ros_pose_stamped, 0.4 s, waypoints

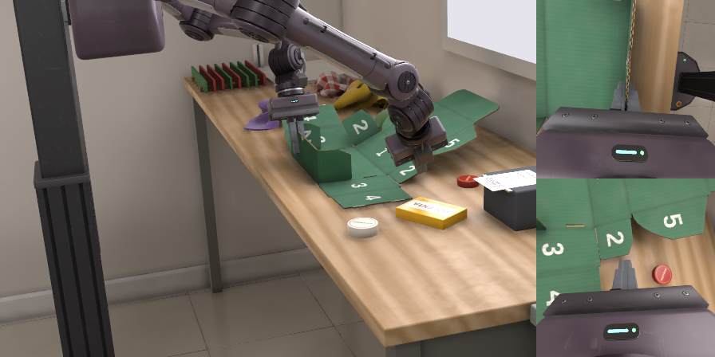R 606 -271 47, 33 57 -75, 94 -13 32, 0. L 422 -4 39, -1 -38 -93, -100 3 0, 3. Base. Camera -53 -1795 585, 21 93 -31, 97 -24 -7
right_pose: {position: {x: 0.6056, y: -0.2707, z: 0.0469}, orientation: {x: -0.670, y: -0.653, z: -0.341, w: 0.095}}
right_gripper: {position: 0.0000}
left_pose: {position: {x: 0.4219, y: -0.0041, z: 0.0394}, orientation: {x: 0.684, y: -0.703, z: 0.133, w: 0.138}}
left_gripper: {position: 0.0027}
base: {forward: 0.0000, left: 0.0000, turn_left: 0.000}

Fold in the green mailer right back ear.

right_pose: {position: {x: 0.6218, y: -0.2730, z: 0.0171}, orientation: {x: -0.670, y: -0.652, z: -0.344, w: 0.092}}
left_pose: {position: {x: 0.4225, y: -0.0031, z: 0.0347}, orientation: {x: 0.685, y: -0.703, z: 0.132, w: 0.138}}
left_gripper: {position: 0.0000}
